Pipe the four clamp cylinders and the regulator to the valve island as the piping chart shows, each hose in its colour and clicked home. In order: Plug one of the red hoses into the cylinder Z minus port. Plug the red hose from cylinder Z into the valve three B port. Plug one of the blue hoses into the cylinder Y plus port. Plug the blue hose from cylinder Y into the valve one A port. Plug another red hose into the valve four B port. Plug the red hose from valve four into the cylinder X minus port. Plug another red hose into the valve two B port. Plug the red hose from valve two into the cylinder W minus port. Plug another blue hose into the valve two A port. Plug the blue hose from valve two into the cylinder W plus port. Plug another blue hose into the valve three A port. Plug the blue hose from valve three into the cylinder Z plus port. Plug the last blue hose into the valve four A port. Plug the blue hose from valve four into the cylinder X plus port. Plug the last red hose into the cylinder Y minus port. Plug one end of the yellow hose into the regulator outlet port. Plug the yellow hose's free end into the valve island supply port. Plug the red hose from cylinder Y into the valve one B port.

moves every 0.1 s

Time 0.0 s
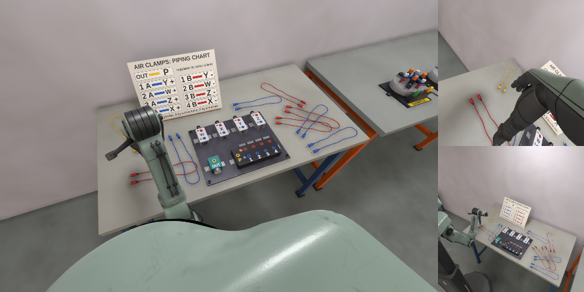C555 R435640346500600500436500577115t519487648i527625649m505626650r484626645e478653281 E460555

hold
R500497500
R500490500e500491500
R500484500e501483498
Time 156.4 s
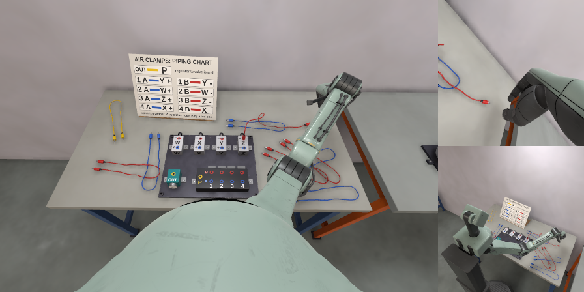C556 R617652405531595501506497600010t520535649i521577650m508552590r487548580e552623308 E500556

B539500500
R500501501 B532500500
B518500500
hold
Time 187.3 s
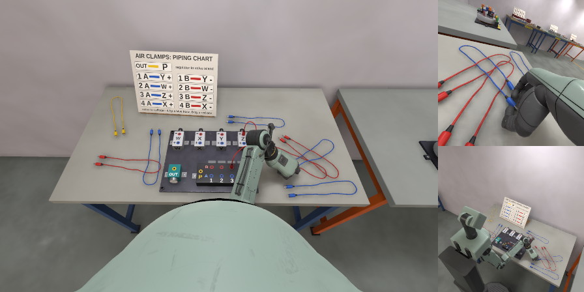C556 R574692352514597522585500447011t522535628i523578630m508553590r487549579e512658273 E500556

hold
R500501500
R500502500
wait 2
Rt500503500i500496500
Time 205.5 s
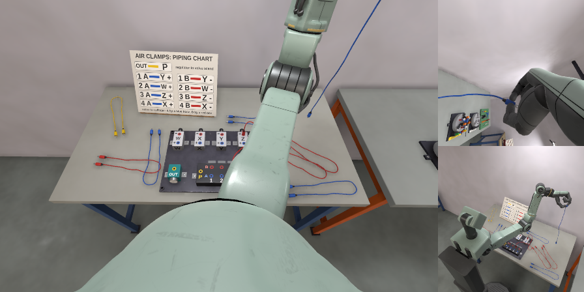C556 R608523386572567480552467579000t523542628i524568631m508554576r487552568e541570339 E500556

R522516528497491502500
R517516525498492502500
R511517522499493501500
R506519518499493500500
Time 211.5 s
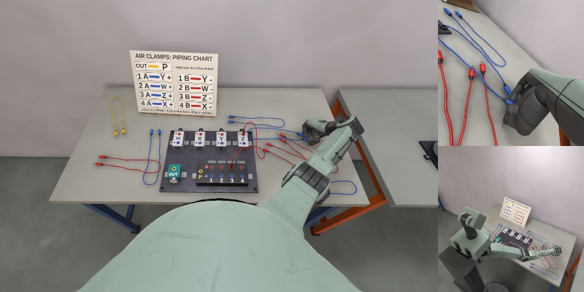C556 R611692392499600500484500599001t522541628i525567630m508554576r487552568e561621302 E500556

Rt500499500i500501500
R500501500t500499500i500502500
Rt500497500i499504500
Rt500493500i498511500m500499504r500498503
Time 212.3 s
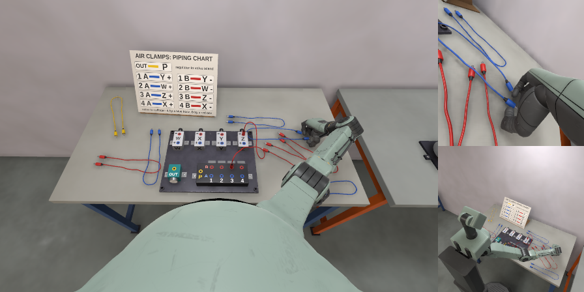C556 R611692392500600500484500599016t522533628i523583630m508553584r487548576e561621302 E500556

Ri500502501m500499505
Ri500500501r500500502
R500499500i500498500m500500502
R500495500i500497500
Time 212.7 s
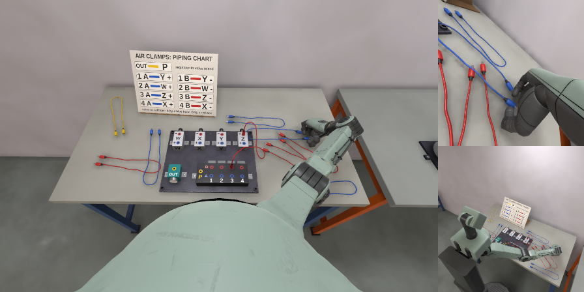C556 R611692392500600500484500599016t522533628i523584631m508552589r487548579e561621302 E500556

R501490500i500497500
R503482500i501497500
R506476501
R509475501i500498500
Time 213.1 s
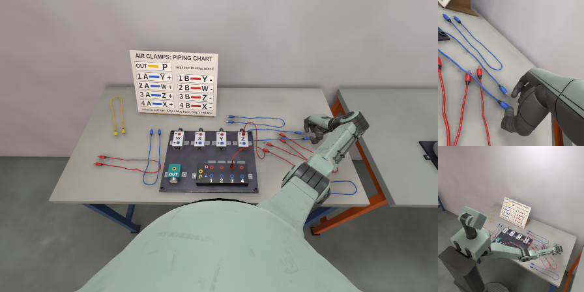C556 R612686392500600501484499599014t522533628i523580631m508552590r487548579e561621302 E500556

R511477502499499500500
R509482502
R505488501500500500500
R502495500
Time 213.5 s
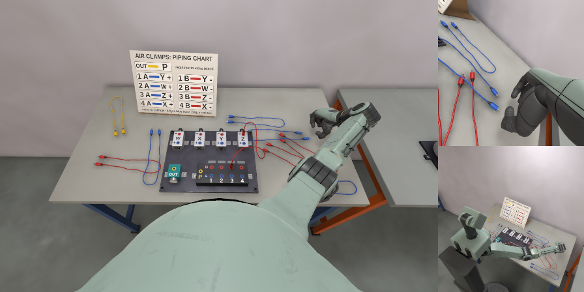C556 R616676393500600500483500599013t522533628i523579631m508553590r487548579e564617304 E500556

hold
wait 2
Rt500499502i500502503
Rt501493510i498511512
Rt500477519i496527519
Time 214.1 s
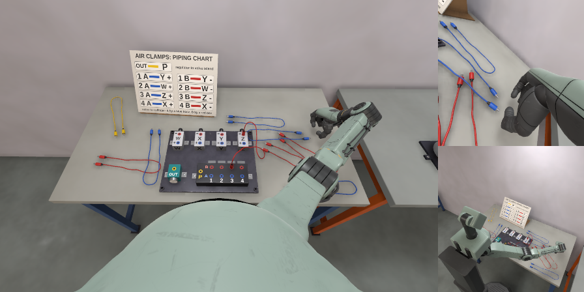C556 R616676393500600500483500599017t523532631i522583635m508553590r487548579e564616304 E500556

Rt501464518i497536515
Rt498464509i499532505
Rt498476501
Rt497489498i501507498
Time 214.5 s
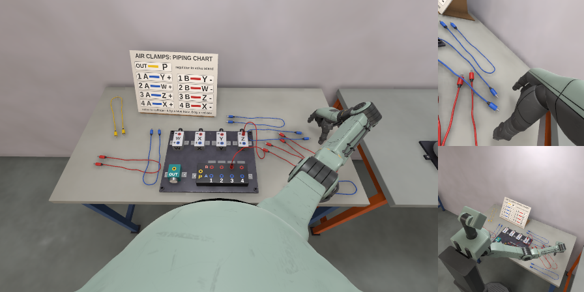C556 R616676393500600500483500599076t522492649i520622649m508553590r487548579e564616304 E500556

Rt498495499i500503499
hold
Rt500503501i500496501
R499498500500500498500t500509501i500490502
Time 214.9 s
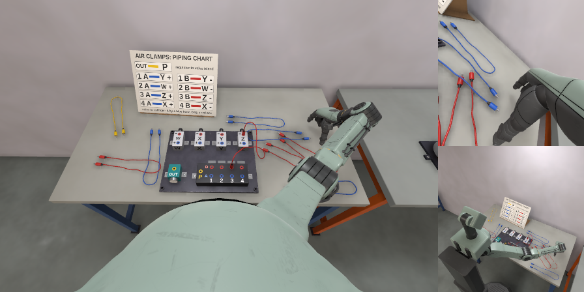C556 R616676393500600500483500599082t520488648i520624648m508553590r487548579e564616304 E500556

R498496499501501496500t500512501i500487501
R495495498502502492500t500512500i500488500
R493493498502503489500t500511500i500489500
R492491498502504488500t500511500i500490500
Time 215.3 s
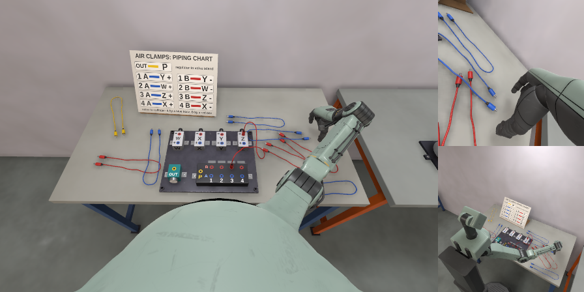C556 R615673392511599503486499599059t520502649i520608650m508553590r487548579e558626300 E500556

R492490498502504487500t500511500i500489500
R493492498502503488500t500511500i500489500
R495494498502502491500t500510500i500489500
R498496499501501494500t500510500i500489500
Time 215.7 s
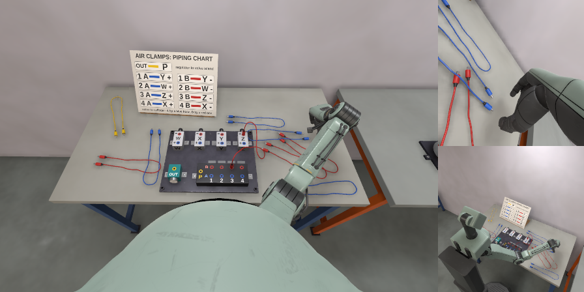C556 R613669391530595505491497600037t520517649i520593650m508553590r487548579e549635296 E500556

R499499500t500509500i500489500
Rt499509500i500489500
Rt500510500i501489500
Rt500510500i500495500
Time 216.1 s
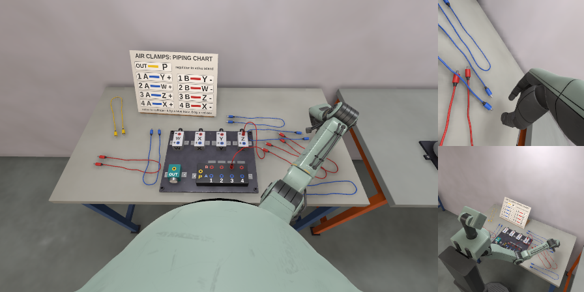C556 R613669391531595505491497600021t519527649i520581650m508553590r487548579e548636296 E500556

Rt500509500i500496500
Rt500503499i500496499m500500499
Rt500500499i500499500m499500500
Rt500499500
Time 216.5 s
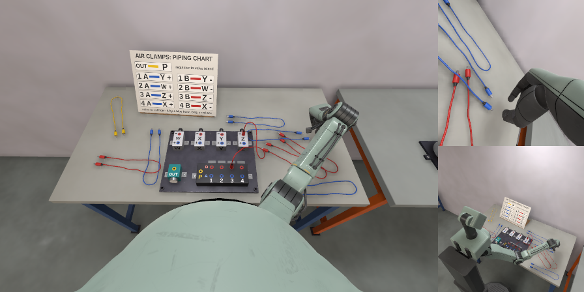C556 R613669391531595505491497600012t519533648i521577650m508552589r487548579e548636296 E500556

R499501500500500499500t501507499i501495499m500500499r500500499
R496503499500500496500t501514497i502488497m500500496r500500497
R492507498501500491500t500501500i500500501m500500501r500500501
R488512498501501486500t500499500i500501500m500500501r500500501
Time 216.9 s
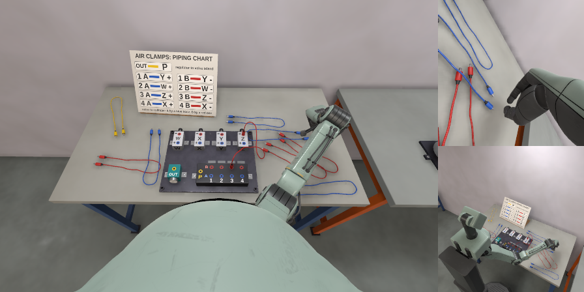C556 R611671391540592506491497600002t520541647i522572649m508552588r487548578e544639294 E500556

R484516498501501482500t499493502i498507502r500500502
R482519497502500477500i499503500m500500501
R482521496502500475500i499503501
R482522496502501476500
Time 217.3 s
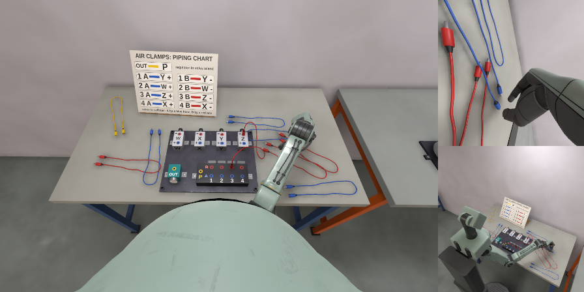C556 R605678390564576507491498600009t519536648i521576650m508552590r487548579e529650285 E500556

R484521497502501478500
R488520498502500481500
R493518499502500486500
R498514500501500491500
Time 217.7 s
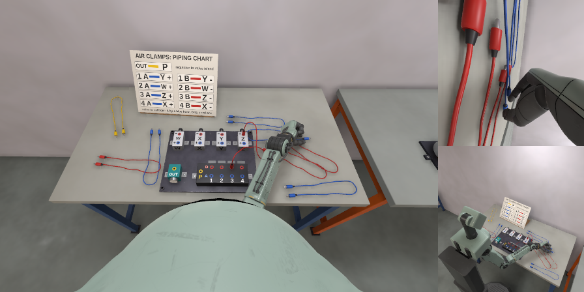C556 R601686389583555508492497600010t519535649i521577650m508552590r487548579e520655277 E500556

R502510501500500494500
R507506502
R510503503500499499500
R511501503
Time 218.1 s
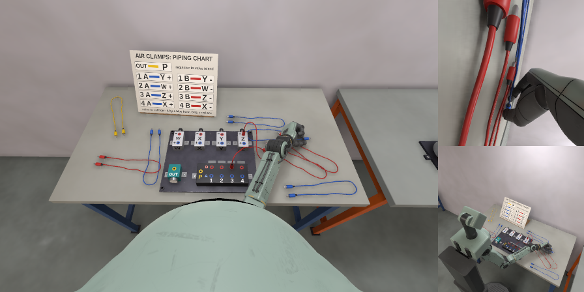C556 R604689390586550509491498600010t519536649i521577650m508552590r487548579e521655278 E500556

R509501503
R507502502
R505502501t501500500
R502503500
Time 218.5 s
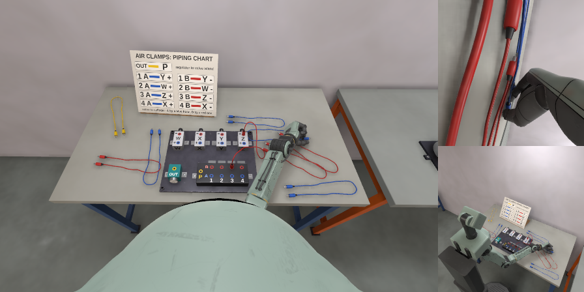C556 R607689391586550509491497600010t519536648i521576650m508552590r487548579e522654280 E500556

R501503500
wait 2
Ri500499500
Rt501504500i501496500
Rt501505500i501495500
Ri501494500
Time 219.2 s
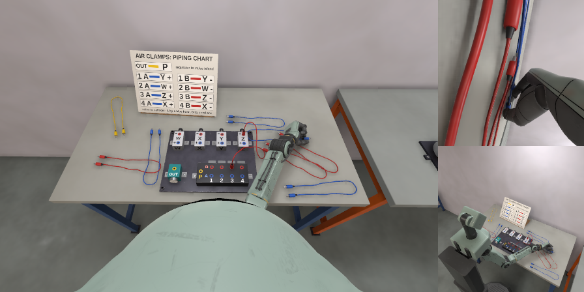C556 R607689391586550509491497600007t519538649i521575651m508552590r487548579e523654280 E500556

Rt501504500i501493499
Rt500504500i501492499
Rt500504500i501492499
Rt500501500i500497499
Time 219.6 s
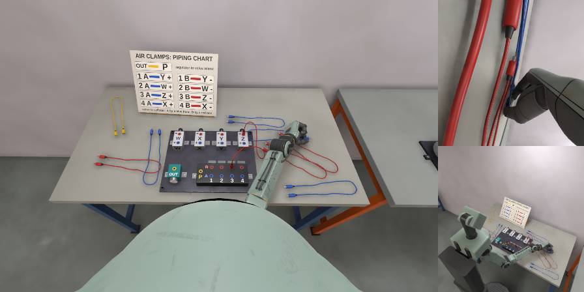C556 R607689391586550510491497600002t519541649i521571651m508552590r487548579e523654280 E500556

Rt501508497i502490496m500500498r500500499
Rt502516494i503483493m500499496r500500496
Rt503519493i504478492
Rt502518494m500500496r500500496
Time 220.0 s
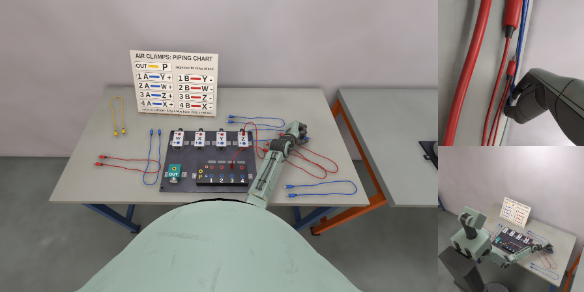C556 R607689391586550510491497600000t520543648i521570650m508552587r487548576e522654280 E500556

Rm500500496r500500497
R500501499m500500496r500500497
R500497499m500500496r500501497
R500490499m500500496r500501497
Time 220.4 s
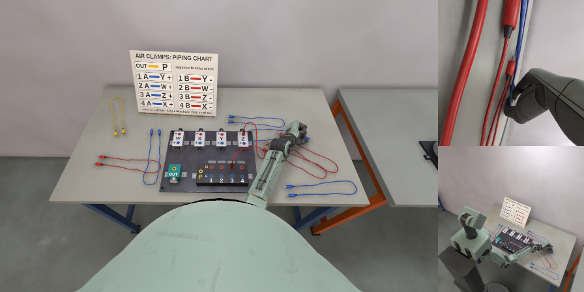C556 R607688391586550509491497600000t519543648i522569650m508552582r487548573e522654280 E500556

R500481499t502512496i502486495m500500496r500501497
R500481499t501507498i501491497m500500496r500501497
R500486500m500501497r500501497
R500492501r500501498
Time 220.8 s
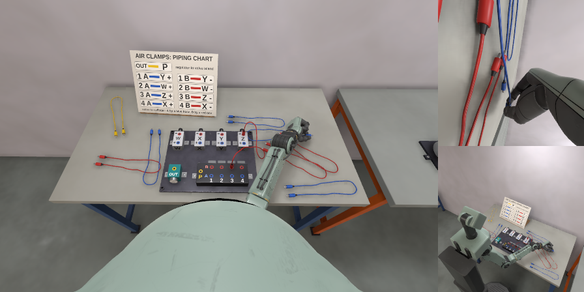C556 R607682391586550509491498600000t519542648i522569650m508552578r487550569e523654280 E500556

R500497501m500502498r500502499
R500499500
hold
hold
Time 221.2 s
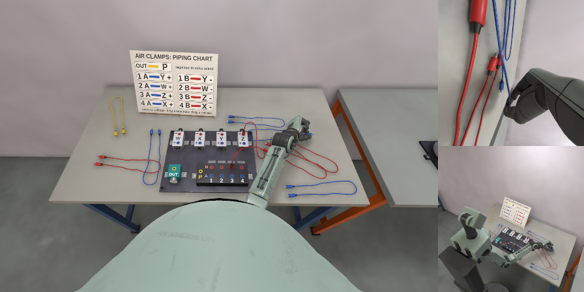C556 R607680391586550509491498600001t519541648i522569650m508554575r487552568e523654280 E500556

hold
R499497500500500501500
R497492500500500503500t502510497
R495486499500500505500
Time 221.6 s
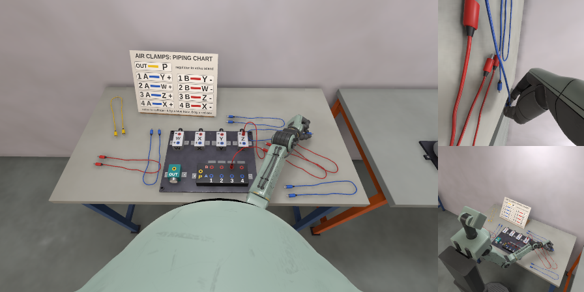C556 R606678391584553509491497600001t520542648i522569650m508554575r487552568e523654280 E500556

R494480498499500507500i501490497
R491474498498500509500t501511497i501489496
R489469499498500511500t502513496i502487495
R487466499498500513500t502515495i503484494
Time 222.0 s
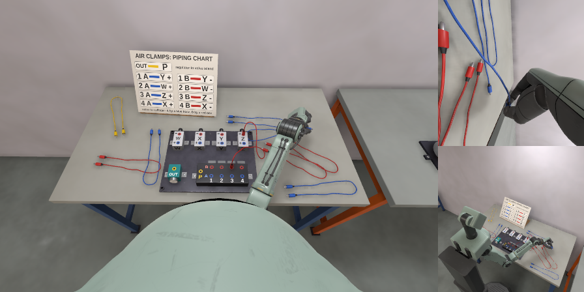C556 R601666390576565508491498600001t520542648i522569650m508554575r487552568e524652283 E500556

R485467498498501514500t502517494i503483493
R482471498498501514500t502520493i503481492
R478475498498500515500t503522492i504479491
R474480497498500515500
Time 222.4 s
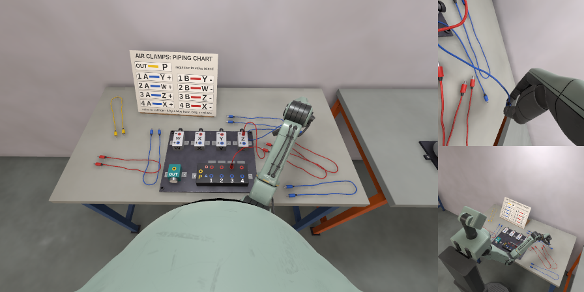C556 R593656389562578507491499600000t520542648i522569650m508554575r487552568e528649289 E500556

R471486496498501515500
R469490496497501515500
R467492495497500516500
R466493495498500516500
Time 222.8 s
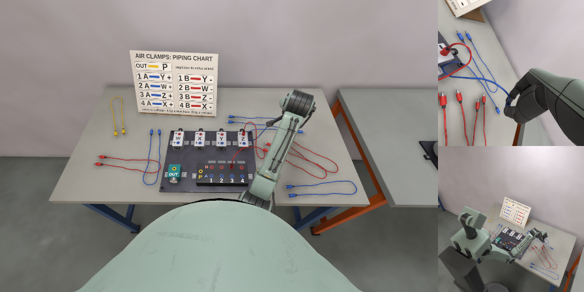C556 R577651386541591504492500600000t520543648i525569650m508554575r487552568e528647292 E500556

R467494496498500516500
R466496496497501516500
R466497496497501516500
R466500495498500516500
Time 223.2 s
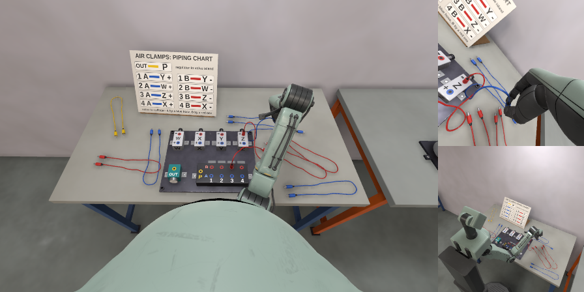C556 R561650384519598500492501600000t519543648i525569650m508554575r487552568e528646294 E500556

R467501495498500517500t505521492
R467502495498501517500
R467504495497501517500
R466505495497500518500
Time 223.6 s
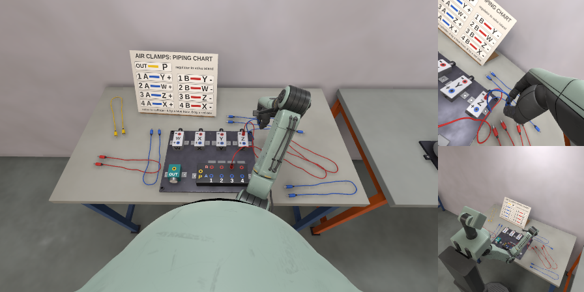C556 R547651382497600497492502600000t520543648i525569650m508554575r487552568e527647293 E500556

R467504496498501518500
R467504496498501518500
R467505495498500518500t504518494i500481493
R469507495498501517500t505520493i501479492
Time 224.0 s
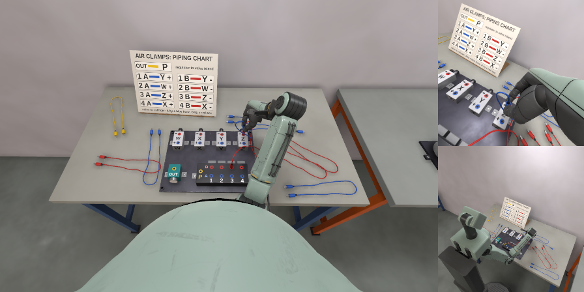C556 R529653379467594494492504600000t521543648i523569650m508554575r487552568e525649290 E500556

R471509496498501515500t505521492
R474511497499500512500t504518494i502481493
R478513497499500509500t503511497i500488496r500500499
R484513498499501506500t499509497i500489496
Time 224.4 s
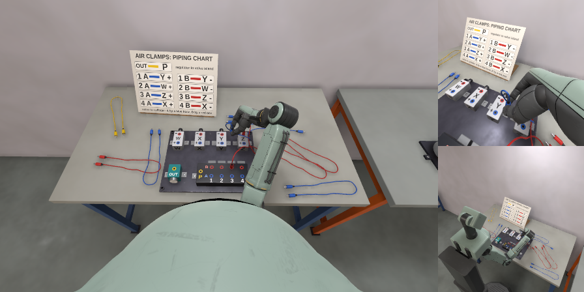C556 R517658378452588492492505600001t523542648i522569650m508554575r487552567e522652285 E500556

R489512499t498509498
R493509499
R496506499
R498502500
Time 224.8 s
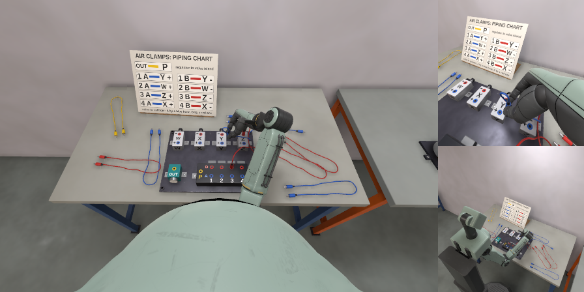C556 R515661377451587492493505600001t519541649i522569650m508554575r487552567e520653282 E500556

hold
hold
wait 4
R497503500
R494506500501499500500
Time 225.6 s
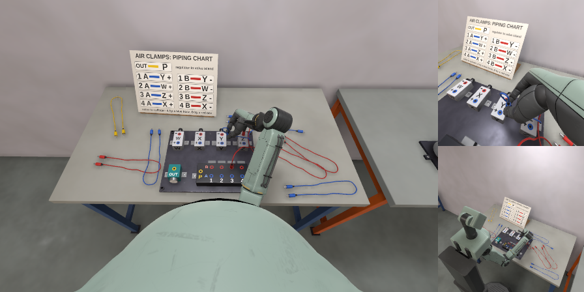C556 R514662377451587493493505600001t519541649i522569650m508554575r487552567e519654282 E500556

R489510499502499500500
R486513499503500500500
R488514499
R492514499501500500500
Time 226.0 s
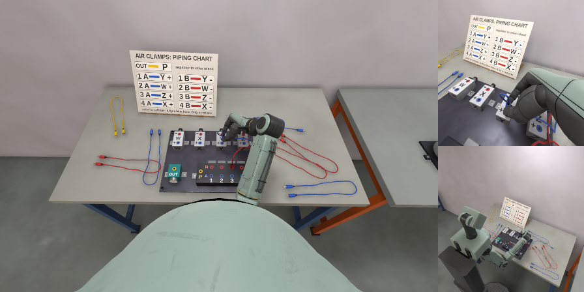C556 R509667377452587495492502600001t519541649i522569650m508554575r487552567e516656278 E500556

R497510500501500500500
R499506500t501509497i501490497
R500503500
hold
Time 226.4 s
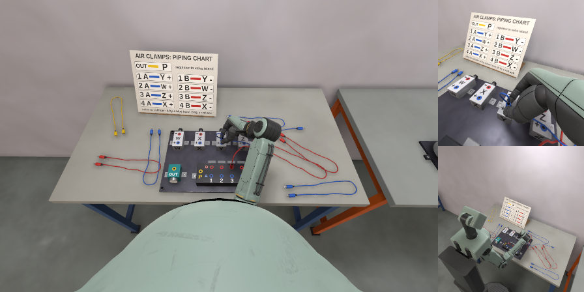C556 R508670377452587495492501600001t519541649i521569650m508554575r487552567e515656276 E500556

hold
hold
hold
R500500499502500500500
R500501499503500500500
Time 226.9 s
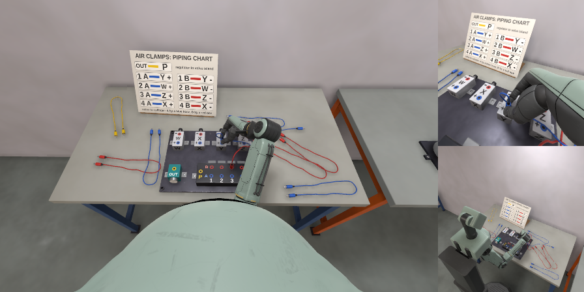C556 R508671377452587496492500600001t519541648i522569650m508554575r487552567e515657275 E500556

R500502500502500500500
R500502500
R500503500
R500503500
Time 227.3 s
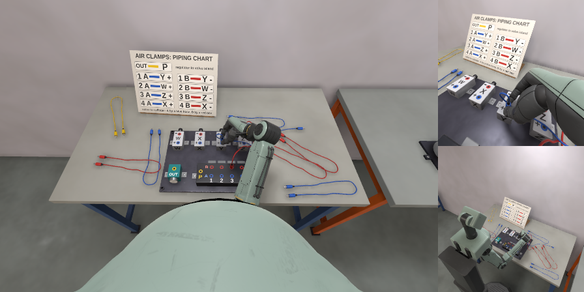C556 R508672377452588498492498600001t519541648i522569650m508554575r487552567e515657274 E500556

R500502500
R500502500
hold
Rt501510497i502489497
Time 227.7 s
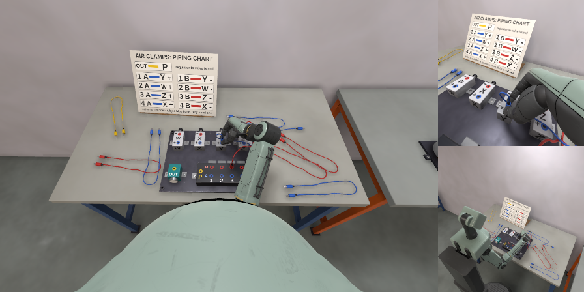C556 R508672377452587498492498600001t520541648i522569650m508554575r487552567e515657274 E500556

Rt501512497i502487496
Rt501514496i502485495
Rt502517495i503483494
Rt501519494i503482493
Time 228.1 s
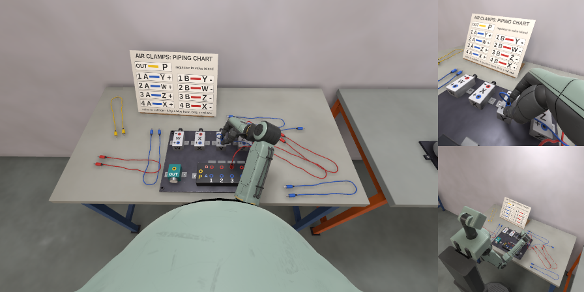C556 R508672377452587498492498600001t520541649i522568650m508554575r487552567e515657274 E500556

Rt502521493i504480492
R499502500t502520493
hold
R499504500
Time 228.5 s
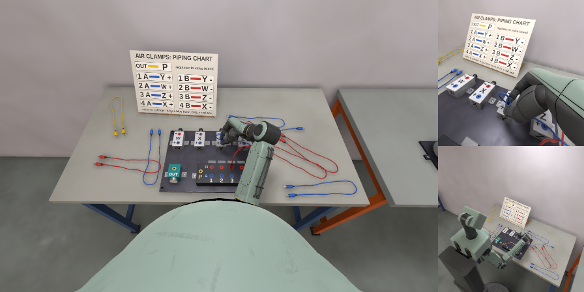C556 R508672377452587498492498600000t520542648i524568650m508554575r487552567e514657274 E500556

R499505500
R499505500
R499506500
R499506500500500500500
